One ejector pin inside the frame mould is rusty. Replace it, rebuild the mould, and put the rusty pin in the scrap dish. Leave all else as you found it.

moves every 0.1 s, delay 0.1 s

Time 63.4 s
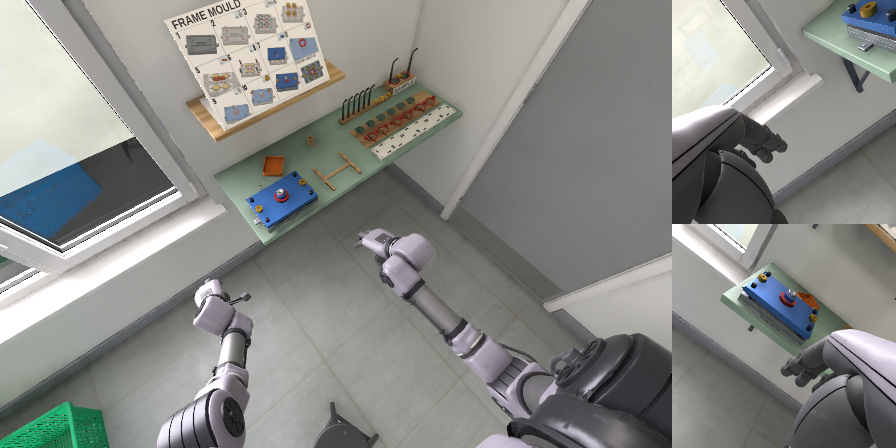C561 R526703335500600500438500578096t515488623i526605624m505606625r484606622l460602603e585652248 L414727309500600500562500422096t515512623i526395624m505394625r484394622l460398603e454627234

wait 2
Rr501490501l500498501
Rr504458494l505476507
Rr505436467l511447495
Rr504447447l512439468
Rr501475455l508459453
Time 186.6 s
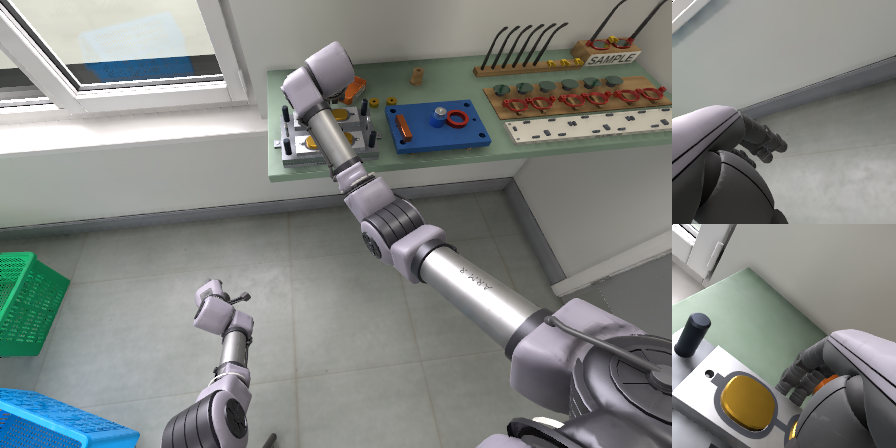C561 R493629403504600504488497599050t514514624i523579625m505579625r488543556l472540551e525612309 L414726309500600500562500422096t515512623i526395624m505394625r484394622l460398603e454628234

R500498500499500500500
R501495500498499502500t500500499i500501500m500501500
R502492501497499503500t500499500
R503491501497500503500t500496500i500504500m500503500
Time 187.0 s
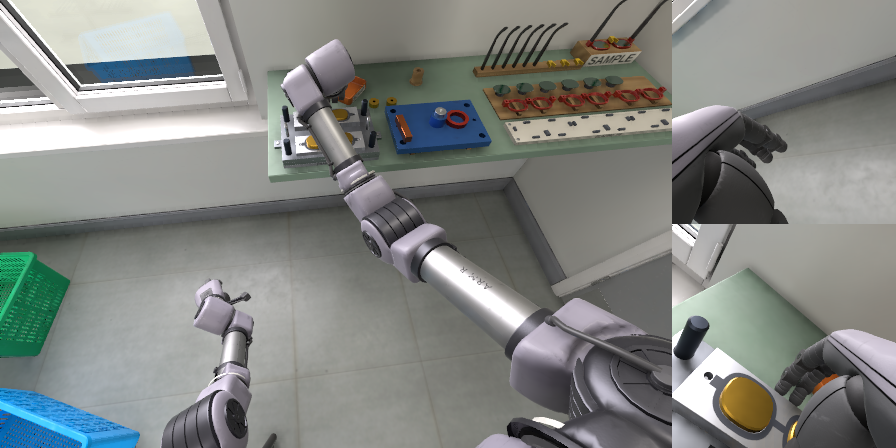C561 R493628403503600503488498599054t514512624i524581625m505581625r488543556l472540551e526612309 L413726309500600500562500422096t515512623i526395624m505394625r484394622l460398603e454628234

R503492501497500504500t500493500i501507500m500507500r500498504l500498503
R501495501t501496500i500505500m500505500r500499505l501497505
Rt501499500i500502500m500502500r500500506l501498506
Ri500499500r500499506l500499505
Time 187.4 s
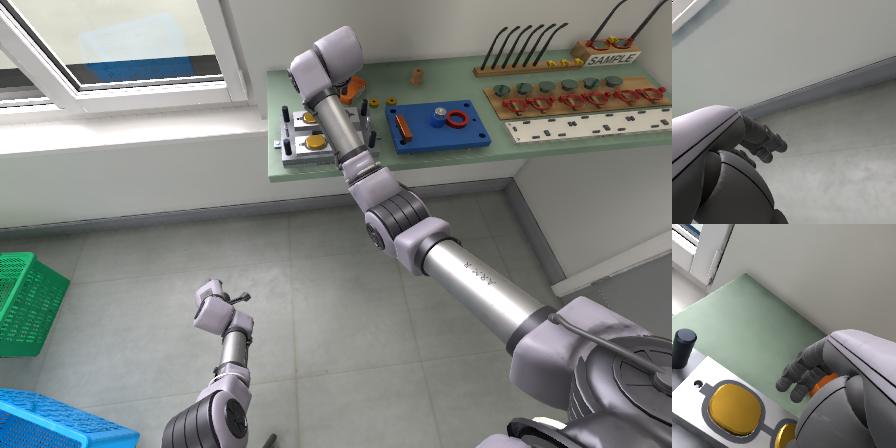C561 R494625403498600499488501599065t514507624i524586625m505586625r488541559l473538553e527609311 L414726309500600500562500422096t515512623i526395624m505394625r484394622l460398603e454628234

Rl500500504
Rt500503500i500498500m500498500r500498504l500500503
Rt500506500i500495500m500495500
Rt500509500i499492500m500492500
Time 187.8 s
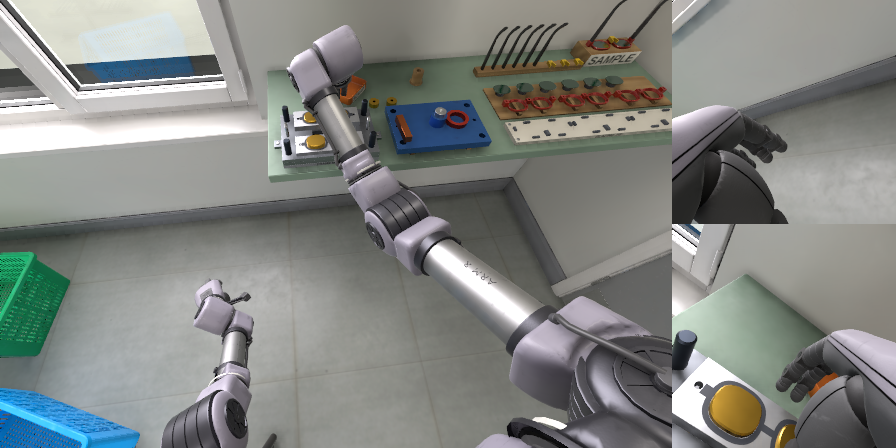C561 R494625403498600499488501599063t515508624i524585625m505586625r489540565l473537559e527609311 L414726309500600500562500422096t515512623i526395624m505394625r484394622l460398603e454628234

Rt500511500i499490500m500490500
Rt500511500i499489500m500489500
Rt500504500i500498500m500497500
Rt501519496i499490498m500490497r500500498l500500498
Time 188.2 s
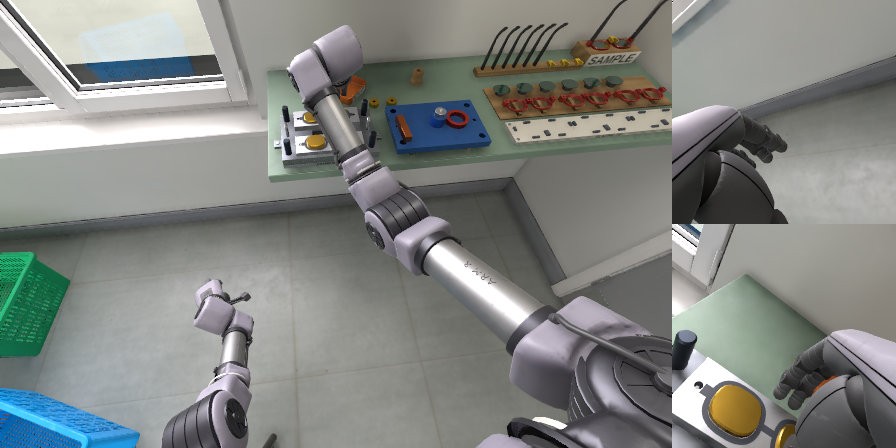C561 R494625403498600499488501599041t515519624i523575625m505575626r489540566l473538559e527609311 L414726309500600500562500422096t515512623i526395624m505394625r484394622l460398603e454628234

Rt500499500i500498500m500498500r500500501l500500501
R500501500t500501500i500497500m500497500r500500501l500500501
R500503500t501507498i500496499m500495499r500501500l500501500
R501506500t500499500i500500501m500500501r500501500l500500499
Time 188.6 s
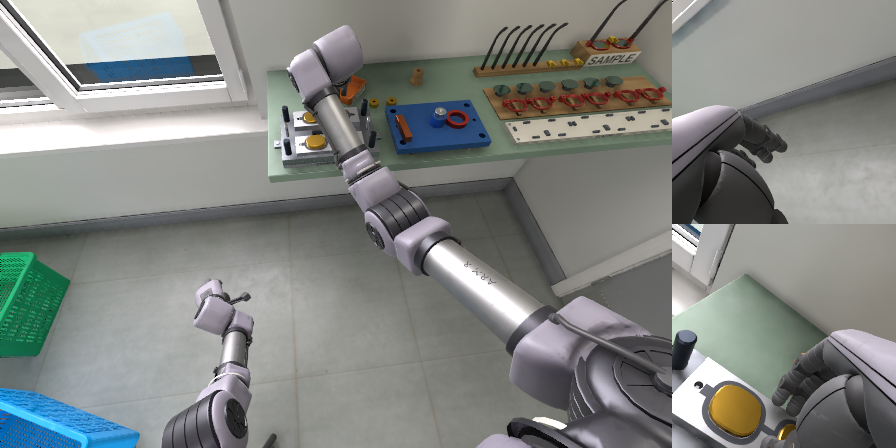C561 R494625403498600499488501599030t515525624i523570625m505570625r489540566l473537560e527609311 L414726309500600500562500422096t515512623i526395624m505394625r484394622l460398603e454628234

R501507499t500506499i500496499m500497499r500500499
R500507498t499493502i500503501m500504501r500499501l500499501
R500508497l500500501
R500509496i500503501
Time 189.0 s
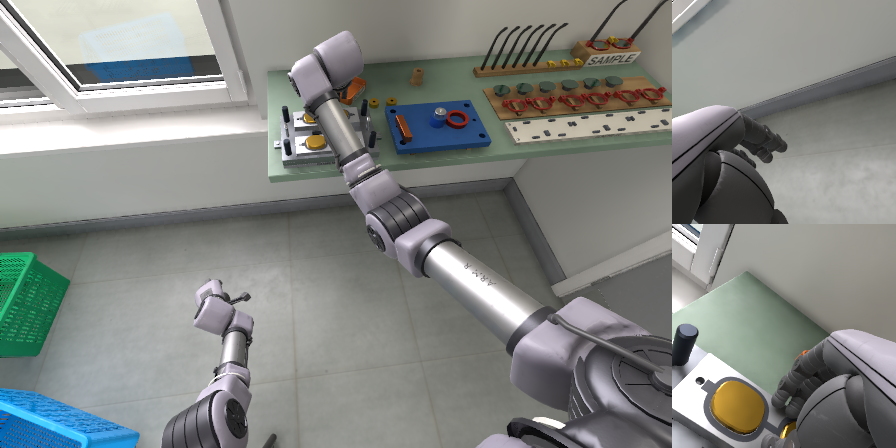C561 R494627403498600499488500599024t515529623i522567625m505567624r489540566l473537559e527611311 L414726310500600500562500422096t515512623i526395624m505394625r484394622l460398603e454628234

R501511495t500494501i500503501m500503501
R501512495m500503501
R500511495t500494501i500503500m500503501
Rt499493501
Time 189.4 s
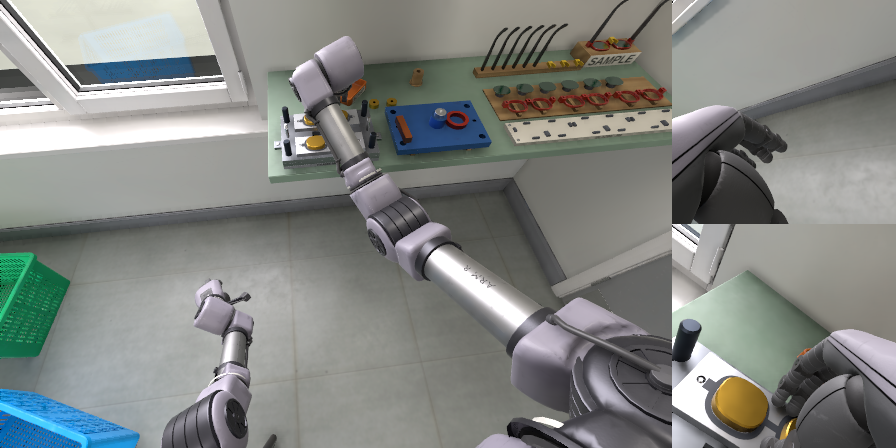C561 R494628402498600500488500599027t515527624i522569625m505569625r489540566l473538560e528613309 L414726310500600500562500422096t515512623i526395624m505394625r484394622l460398603e454628234

Ri500503501
Rt499492502
R500509496t499488502i500505501m500505502
R500502495t499484501i501510500m500509501
R502492495t500479500i501514500m500514501
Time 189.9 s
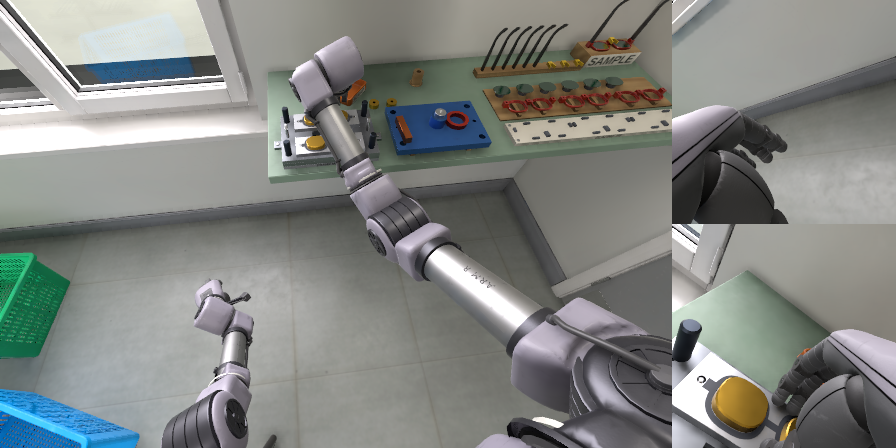C561 R494628402498600500488500599033t515523625i523571626m505571625r489540566l473538560e528613309 L414726310500600500562500422096t515512623i526395624m505394625r484394622l460398603e454628234

R507481497t500486499i501514499m500517500
R515474499t501493499m500511499
R530477497t500496500i501507500m500508499
R543485493t500494500i501507500m500506499
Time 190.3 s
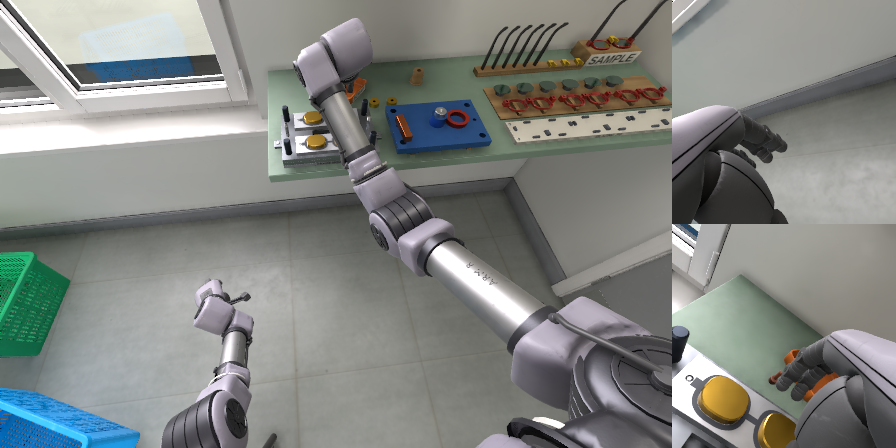C561 R499619401498600499488501599067t515506624i524587625m505588625r489540566l473538560e529611311 L413726310500600500562500422096t515512623i526395624m505394625r484394622l460398603e454628234

R550493491500500499500t500491500i501509500m500508500
R552496491t500491500i501509500m500509500
R550500492
R550502492500500499500
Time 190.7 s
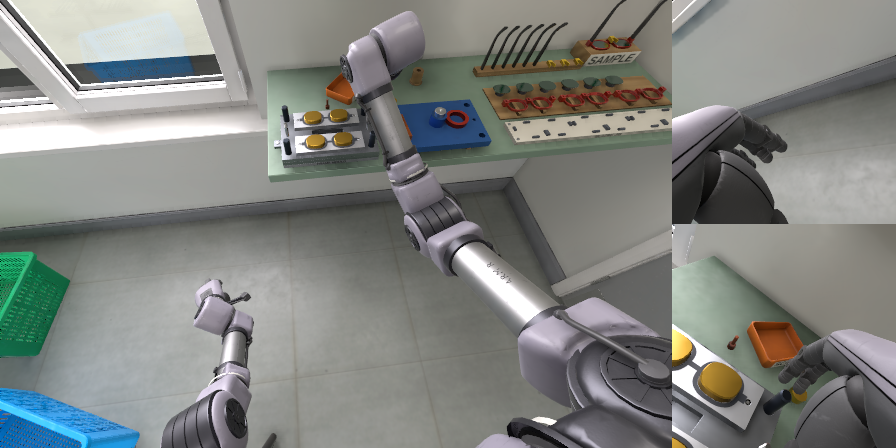C561 R521616397499600500488500599087t515496624i525597625m505598625r489540566l473538560e546617314 L414726309500600500562500422096t515512623i526395624m505394625r484394622l460398603e454627234

R548505492
R545509493500501500500
R531510495
R518510497500500500500
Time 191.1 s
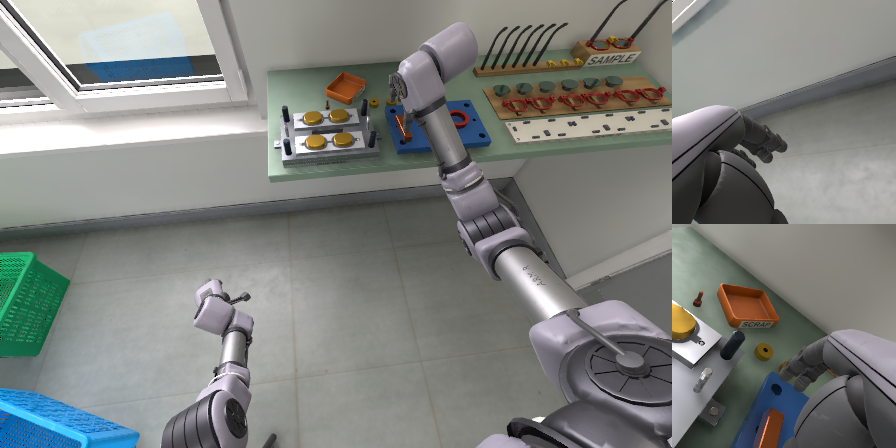C561 R541619394500600500489500599090t515495624i525599625m505599625r489540566l473538560e572620312 L414727309500600500562500422096t515512623i526395624m505394625r484394622l460398603e454627234

R508506499
R502502500
hold
hold
hold
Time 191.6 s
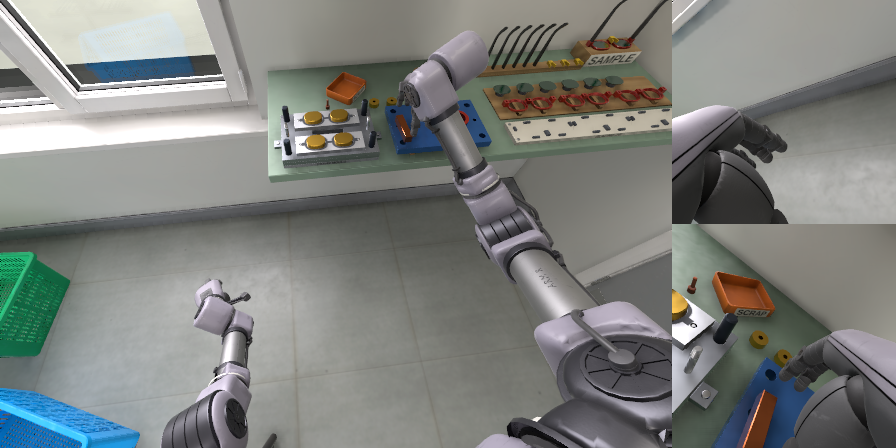C561 R544621393500600500488500599090t515495624i525599625m505599625r489540566l473538560e580621311 L414726309500600500562500422096t515512623i526395624m505394625r484394622l460398603e454628234

Rt500499500i500501500m500494500
Rt500497500i500503500m500473494
Rt500495499i500505500m500451473
Rt500495499i500505500m500453457
Rm500471460
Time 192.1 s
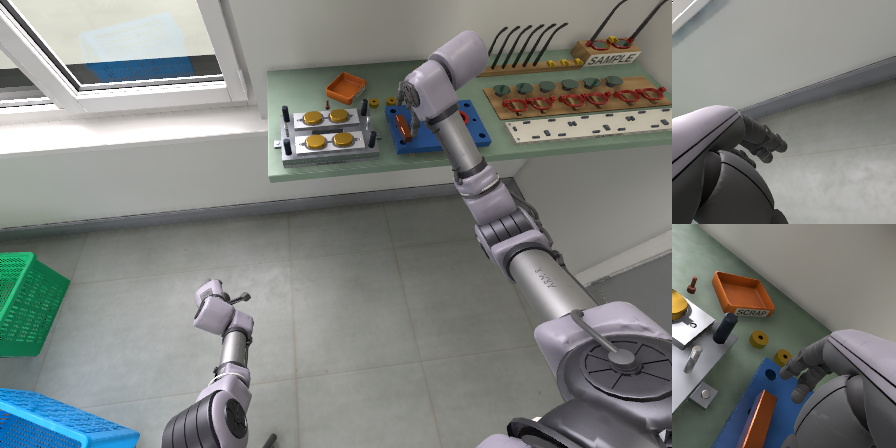C561 R544621393500600500488500599081t515492624i526602625m505572618r489540566l473538560e580621311 L414726309500600500562500422096t515512623i526395624m505394625r484394622l460398603e454628234

hold
Rt501499500
Rm500500494
R500501500t501501500i500498500m500500496
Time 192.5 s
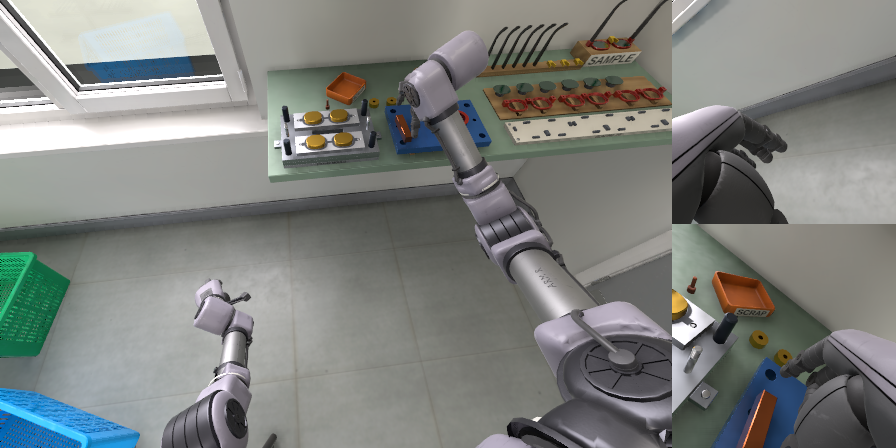C561 R544621393500600500488500599071t515488623i526604625m505543578r489540566l473538560e580621311 L414726309500600500562500422096t515512623i526395624m505394625r484394622l460398603e454628234

R500506500t500505501i500495500
R499512499500501500500i500495500
R499513499t500506501
R499511499500501500500t500507501i500497500
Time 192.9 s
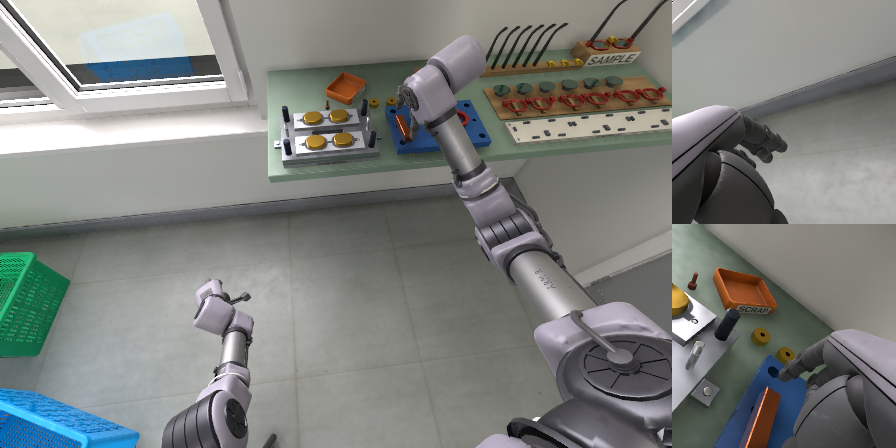C561 R544624393500600500489500599064t515492624i525598626m505543575r489540566l473538560e580622310 L414726309500600500562500422096t515512623i526395624m505394625r484394622l460398603e454628234

R500507500t500506500i500494500
Rt499505500
Rt500504500i500495500
Rt500505500i500495500
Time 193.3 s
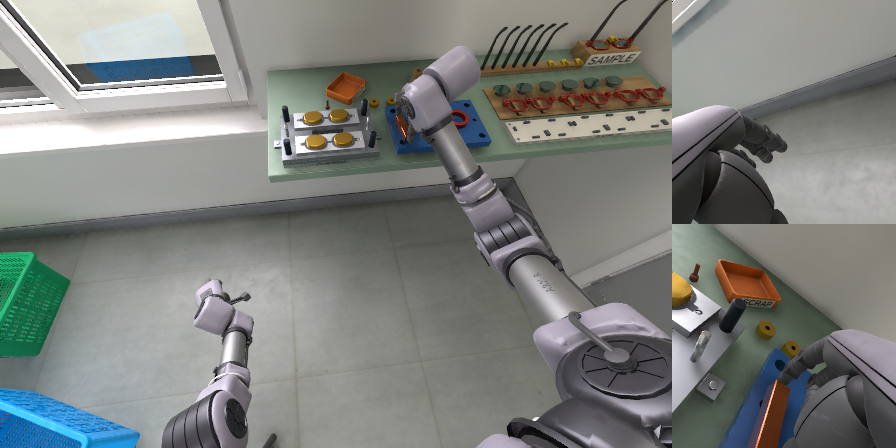C561 R544627393500600500490500599054t515499624i525592626m505543575r489540566l473538560e580623309 L414726309500600500562500422096t515512623i526395624m505394625r484394622l460398603e454628234

hold
Rt500512501i499487501m500500497r500501498l500500498
Rt500521501i498479500r500500497
Rt501523500i498477499m500500497l500500497
Rt502524500m500500497r500500497
Rm500500497r500500497l500500498
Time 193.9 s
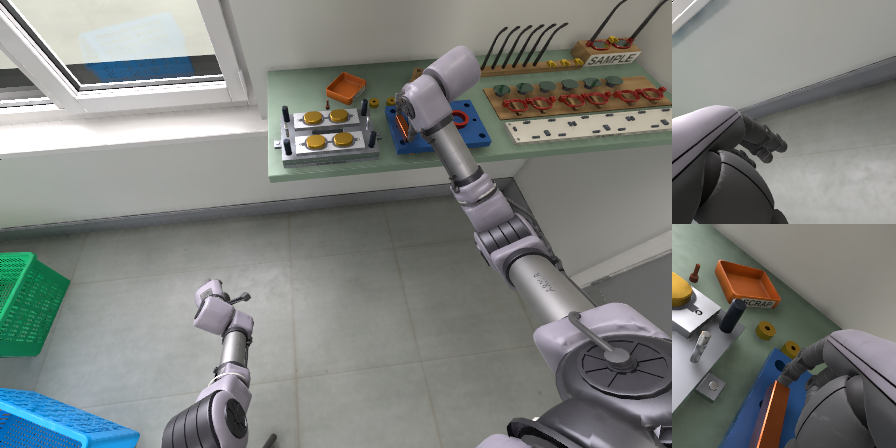C561 R544627393500600500490500599050t513501625i524590626m505543571r489540564l473538557e580623309 L414726309500600500562500422096t515512623i526395624m505394625r484394622l460398603e454628234

R500498500i498478499m500500497l500500498
R499490500500499500500m500500497r500500497l500500498
R496481500500497500500
R490478501500492500500t504523499m500500497r500501497l500501498
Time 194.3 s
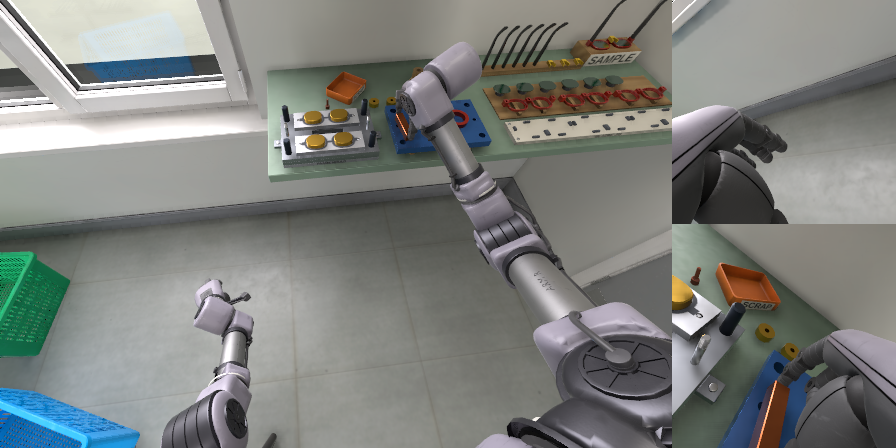C561 R544625393500600500489500599050t513502625i524590626m505544568r489540560l473538555e580623309 L414727309500600500562500422096t515512623i526395624m505394625r484394622l460398603e454628234

R484480501500487500500
R481485500500484500500m500500497r500501498l500501498
R479489500500482500500
R479493501500481500500m500501498r500501498l500501498
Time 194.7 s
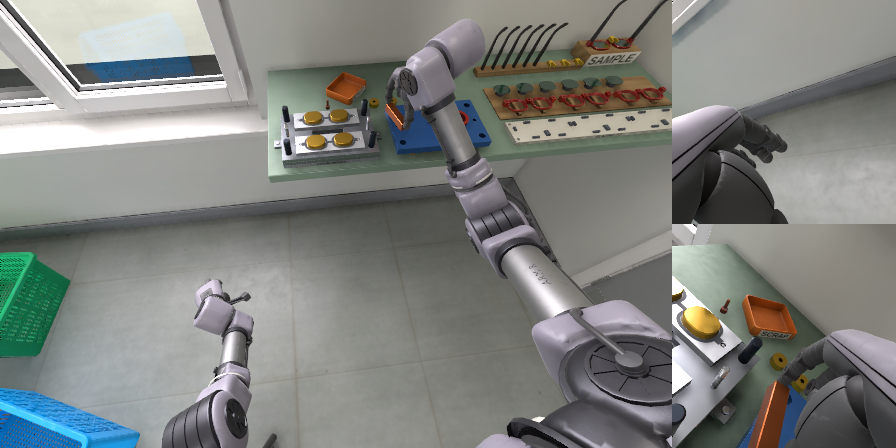C561 R537617393500600500469500595050t514502624i524590626m505544565r488541557l473539553e575619313 L413726309500600500562500422096t515512623i526395624m505394625r484394622l460398603e454628234

R479494501500481501500
R479495501500482501500
R479496500500482500500
R478497500500482500500
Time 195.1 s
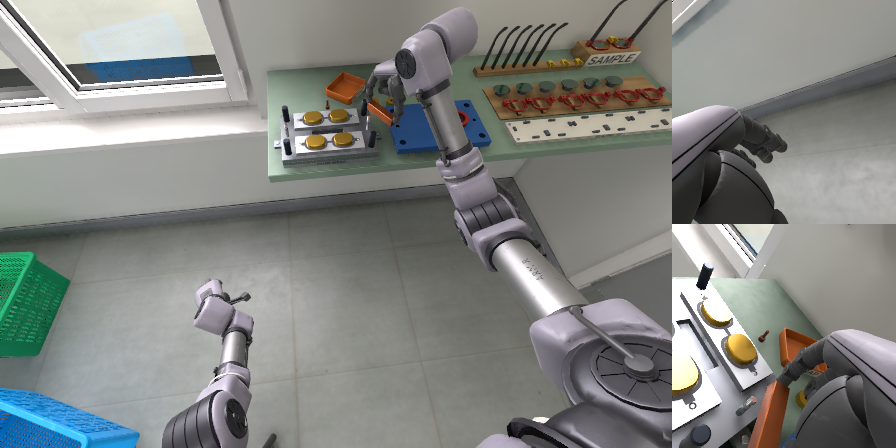C561 R527615393500600500443500582051t514502624i524590626m505544563r488542556l472540551e569617316 L414726309500600500562500422096t515512623i526395624m505394625r484394622l460398603e454628234

R479497500500482500500
R479498501500482501500
R479499501500482501500
R478500500500482500500
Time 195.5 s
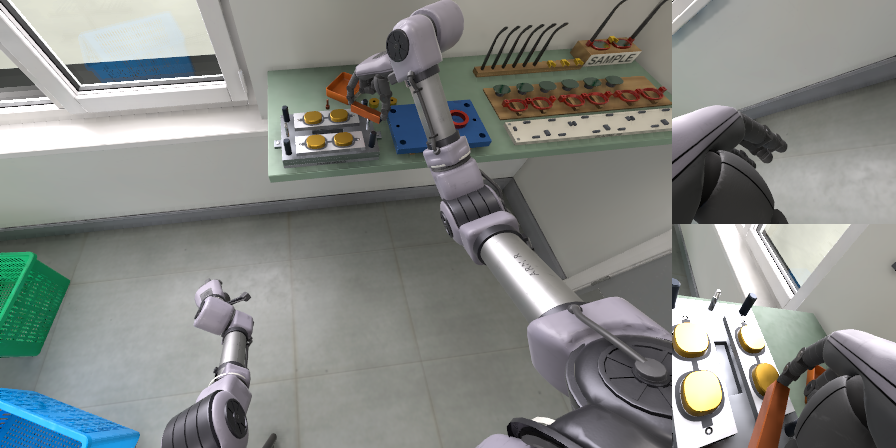C561 R518615393500600500422500563051t514502624i524590626m505545563r488542556l472540551e562613318 L414726309500600500562500422096t515512623i526395624m505394625r484394622l460398603e454628234

R479500500500482500500
R479500500500482500500
R479501501500482500500
R479503501500482500500
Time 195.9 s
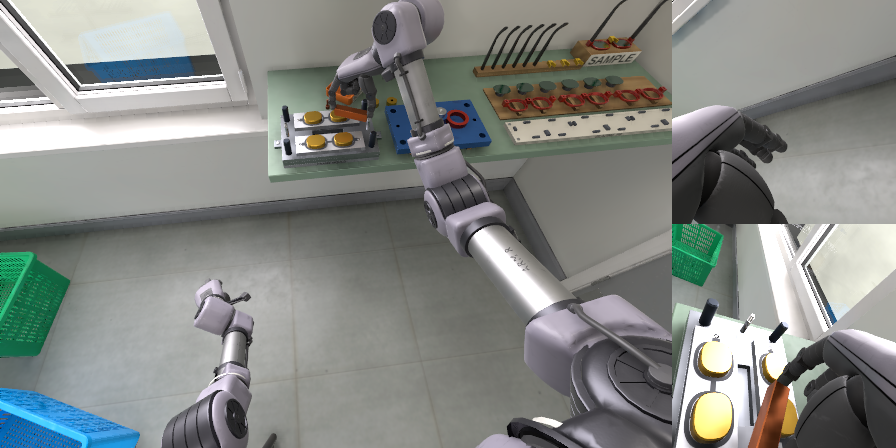C561 R508615393500600500408500539051t514502624i524590626m505545563r488542556l472540551e553608320 L414726309500600500562500422096t515512623i526395624m505394625r484394622l460398603e454628234

R479504500500482500500
R479505500500482500500
R480506501500483500500
R483510501501485500500
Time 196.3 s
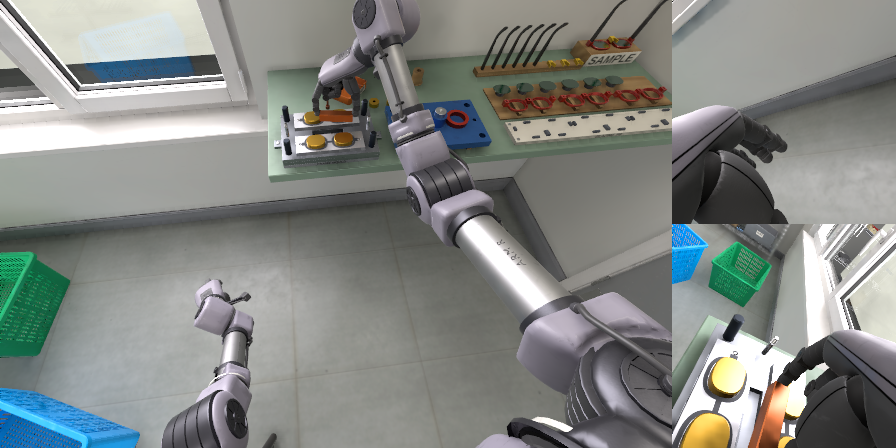C561 R499618393500600499401500512051t514502624i524590626m505545563r488542556l472540551e544601322 L414726309500600500562500422096t515512623i526395624m505394625r484394622l460398603e454628234

R487514500501489501500
R493517500500495500500
R498517500
R501510500500500500500
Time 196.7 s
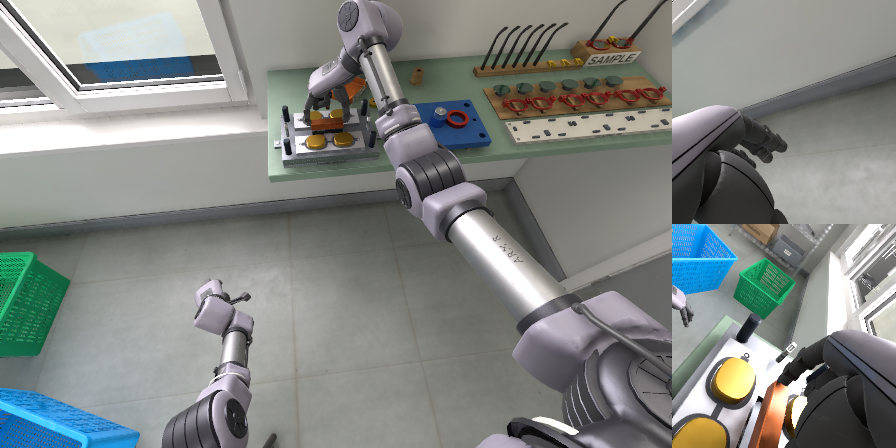C561 R494624393500600500400500498051t514502624i524590626m505545563r488542556l472540551e539596322 L414727309500600500562500422096t515512623i526395624m505394625r484394622l460398603e454628234

hold
Rt504523500r500501500l500501499
R500499501
hold
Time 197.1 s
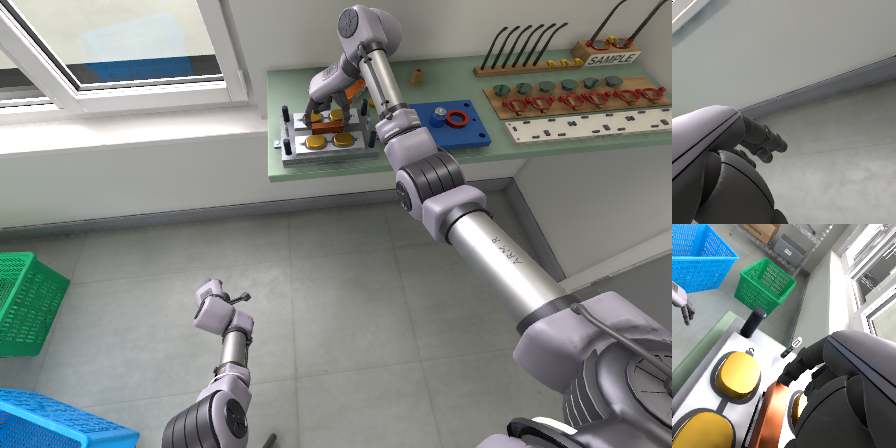C561 R494626393500600500400500498051t515502625i524590626m505545563r488542556l472540551e539597322 L414726309500600500562500422096t515512623i526395624m505394625r484394622l460398603e454628234

R500501501
R501503501
R501504500500501500500
R500504500
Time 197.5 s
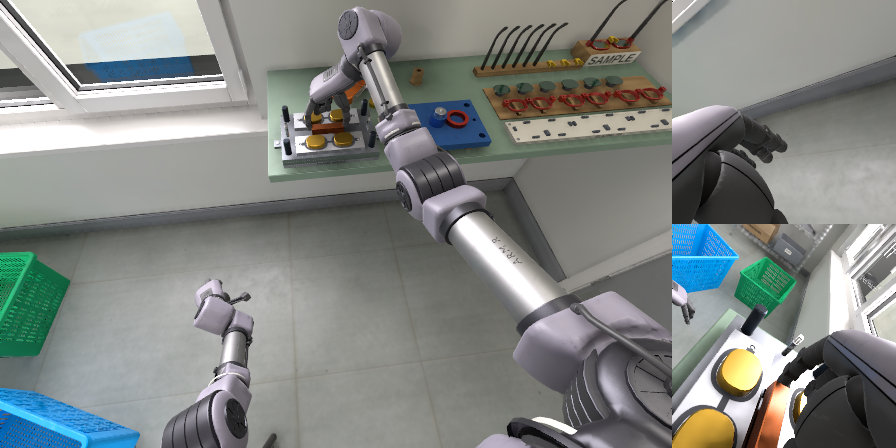C561 R495627393500600500400500498051t515502625i524590626m505545563r488543556l472540550e539597322 L414726309500600500562500422096t515512623i526395624m505394625r484394622l460398603e454628234

R500505500
R500505500
R500505500
hold
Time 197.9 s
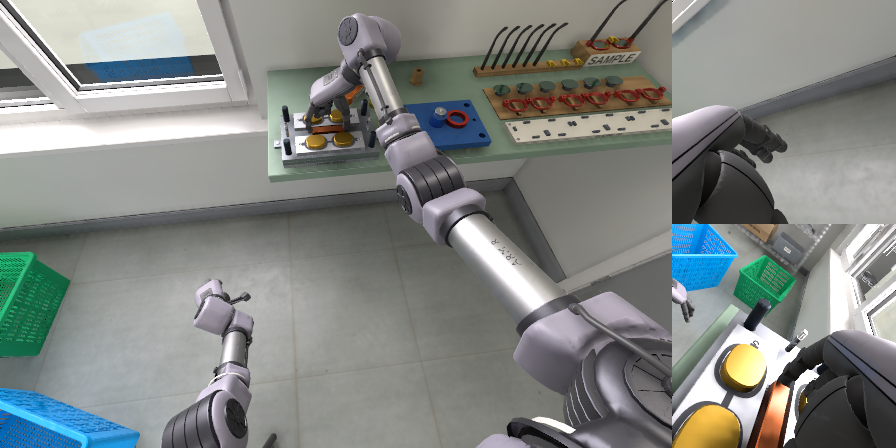C561 R495630393500600500400500499051t515502625i524590626m505545563r488543556l472540550e539599321 L414726309500600500562500422096t515512623i526395624m505394625r484394622l460398603e454628234

hold
R500499501
hold
hold
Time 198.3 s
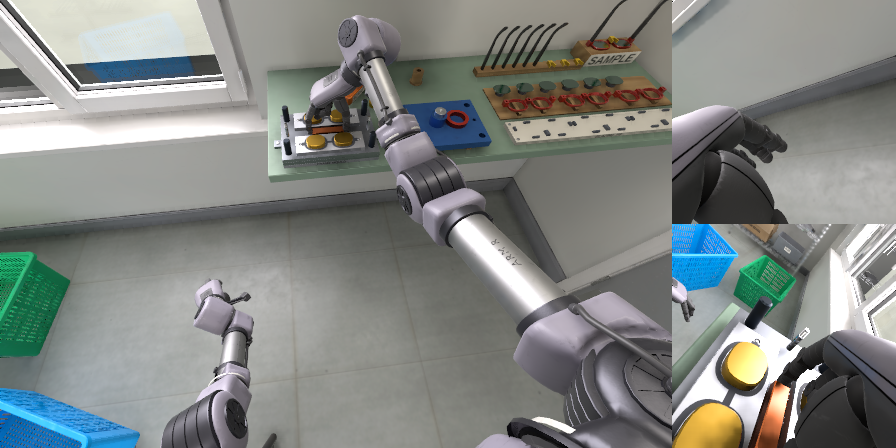C561 R495630393500600500400500499051t515502625i524590626m505545563r488543556l472540550e539599321 L414726309500600500562500422096t515512623i526395624m505394625r484394622l460398603e454628234

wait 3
R500499501
hold
hold
R500500501t501512500i499488500
Rt501500500i500500501
Rt500499500i500501500
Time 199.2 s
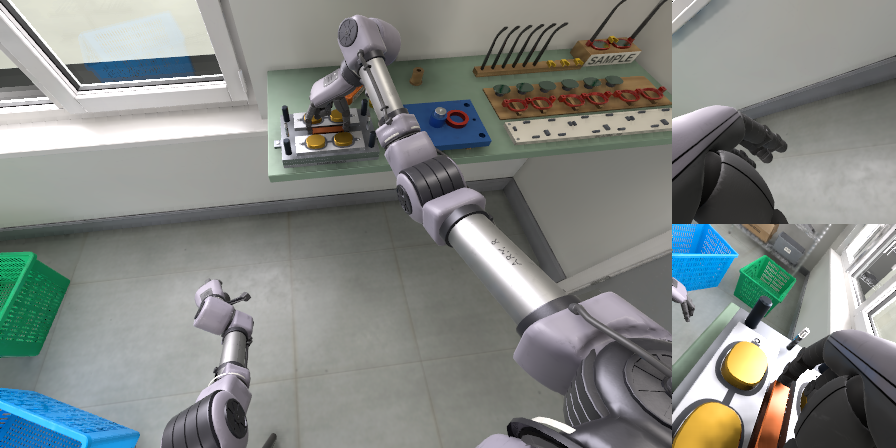C561 R495630393500600500400500499052t515501625i524590626m505545563r488543556l472540550e539599322 L414726309500600500562500422096t515512623i526395624m505394625r484394622l460398603e454628234

hold
Rt500499500i500500499
R500499500i500501500
R500495500t500495500i501505500m500500501
R500491500i501506500m500499505r500498505l500499504
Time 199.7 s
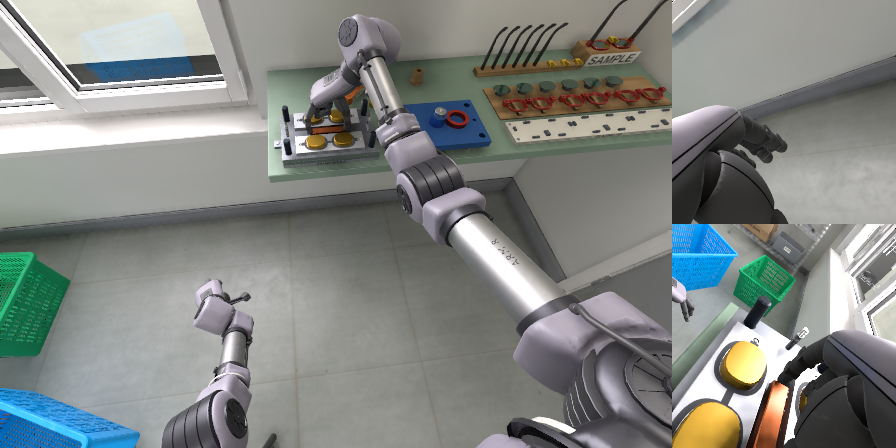C561 R495630393500600500400500499055t516499624i525593626m505545563r488543556l472540550e539599322 L414726309500600500562500422096t515512623i526395624m505394625r484394622l460398603e454628234

R500490500m500498507r500497506l500499505
R500491500m500499507r500497507l500499505
Rm500500506r500499506l500499504
R500498500m500501504l500499504
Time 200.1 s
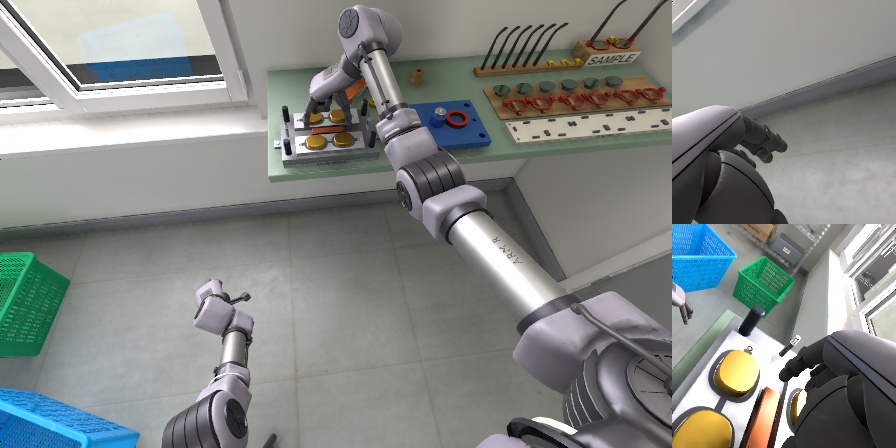C561 R495626393500600500400500499062t515494624i525598626m505543570r489540562l473539555e539597322 L414726309500600500562500422096t515512623i526395624m505394625r484394622l460398603e454628234

Rl500499503
Rl500499502
Rm500500501r500500501l500499501
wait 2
R500500499
hold
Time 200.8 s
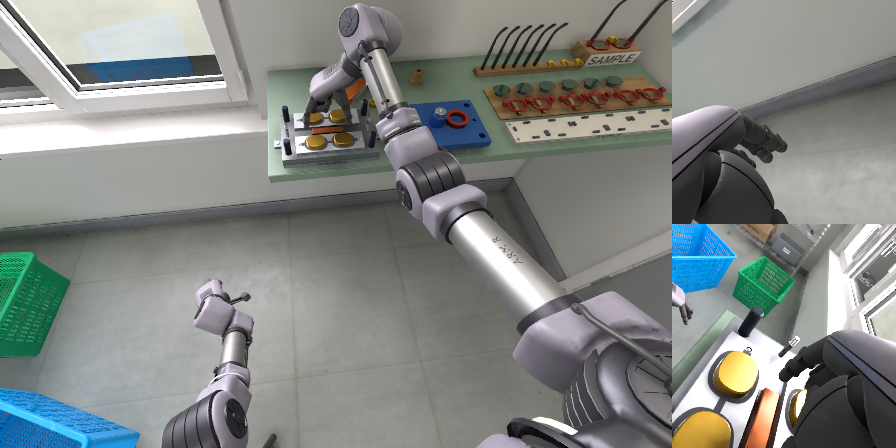C561 R495626393500600500400500499062t515494624i525598626m505544574r489540566l473538559e539597322 L414726309500600500562500422096t515512623i526395624m505394625r484394622l460398603e454628234

hold
hold
Rm500500501
Rt500499500i500502500m500501512
Rt500496499i500505499m500513533
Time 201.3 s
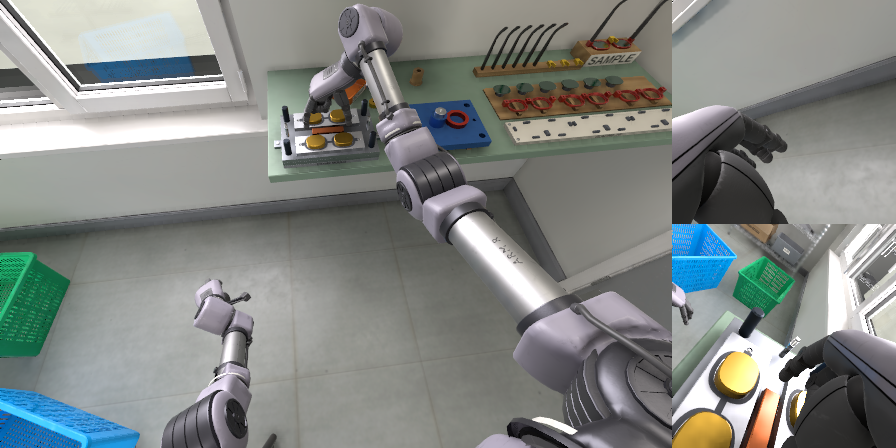C561 R495626393500600500400500499062t515494624i525599626m505543575r489540566l473538559e539597322 L414726309500600500562500422096t515512623i526395624m505394625r484394622l460398603e454628234

Rt500495499i501506499m500541547
Rt500495499m500555539
Rm500550518
Ri500501500m500529503
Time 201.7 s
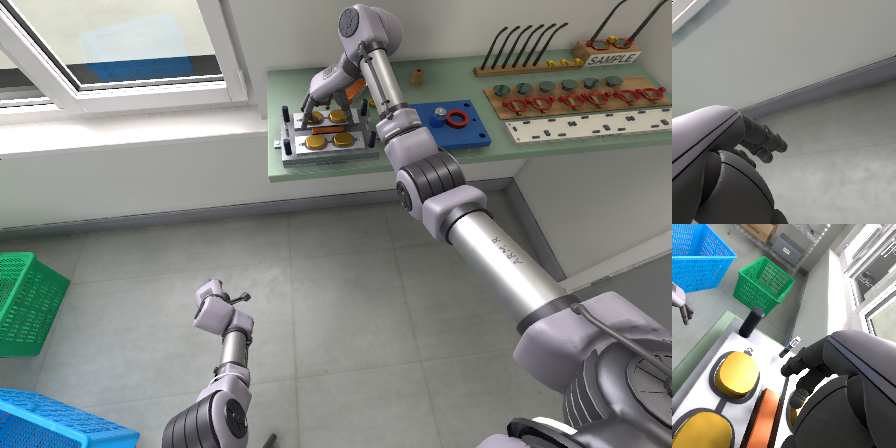C561 R495626393500600500400500499093t515489623i526605624m505587625r489540566l473538559e539597322 L414726309500600500562500422096t515512623i526395624m505394625r484394622l460398603e454628234

Rm500512499
hold
R502497500500501500500t500503501i499493501m500495500
R507490501500504500500t500506501i499490501m500490500
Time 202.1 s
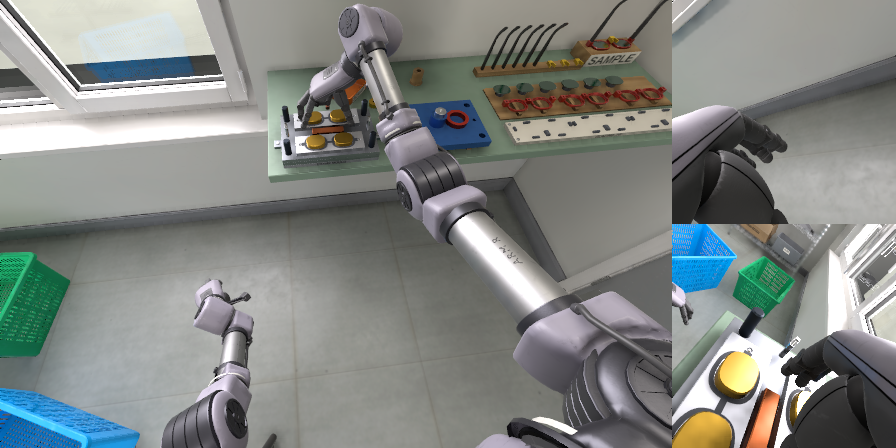C561 R495625393500600500400500499096t515488623i526606624m505606625r489540566l473538559e539597322 L414726309500600500562500422096t515512623i526395624m505394625r484394622l460398603e454628234

R514486502500508500500t500509501i499489501m500488500
R522487502500513500500t500511501i499490500m500489500
R528489502500516501500t500511500i499490500m500489500
R530492503500517501500t500511500i499489500m500489500
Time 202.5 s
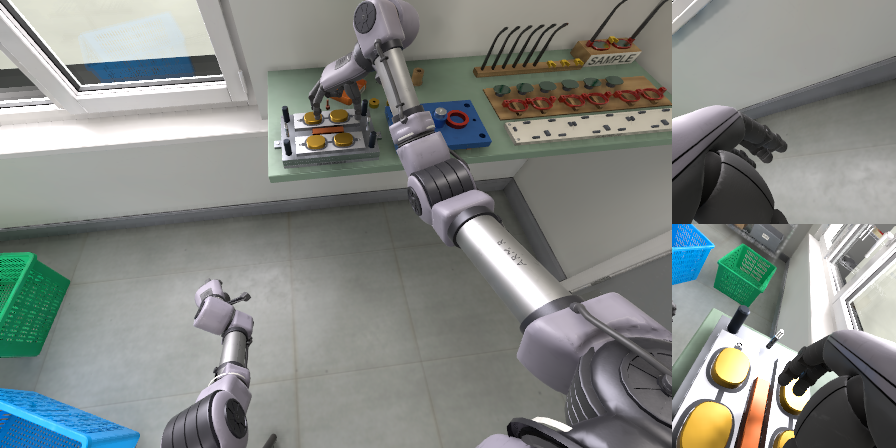C561 R502620394500600500401500515078t515499625i525592626m505592625r489540566l473538559e545601322 L413726309500600500562500422096t515512623i526395624m505394625r484394622l460398603e454628234

R531494504500518500500t500510500i499489500m500489500
R530495504500518500500t500510500i500496500m500495500
R530496503500518500500t500504500i500496500m500496500
R531497503500518500500t500503500
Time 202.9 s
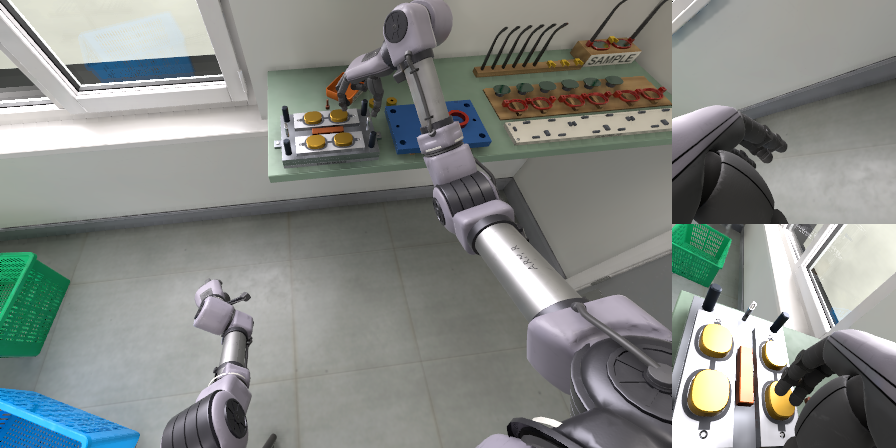C561 R516617396499600501409499541055t515511625i524581626m505581625r489540566l473538559e557608321 L413726309500600500562500422096t515512623i526395624m505394625r484394622l460398603e454628234

R531497503500518500500t500499500i500499500m500499500
R530498503500517500500t500508499i500496499m500496499r500500499l500500499
R530498504500518500500t499500500i500499500m500499500r500501500l500500501
R531499504500518500500t500502500i500499500m500499500r500501500l500500501
